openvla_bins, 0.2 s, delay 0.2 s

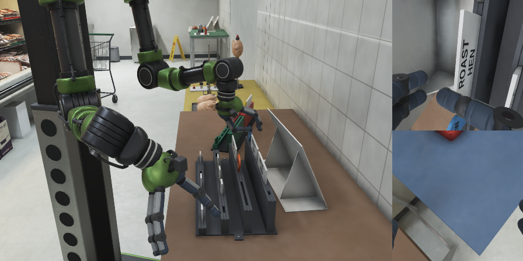R -14 184 649, 43 90 -8, -69 28 -67, 126, tips 0 -75 146, 12 74 147, -12 74 147. L 181 7 1189, 59 75 30, -81 55 22, 12, tips 0 -12 133, 12 -41 147, -12 -41 146. Base. Camera 622, -2 -93 -37

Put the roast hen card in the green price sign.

128 128 128 128 128 128 255 128 128 128 128 128 128 128 128 128 128 129 126 128 128 128 25 128 128 128 128 128 128 128 128 128 128 128 128
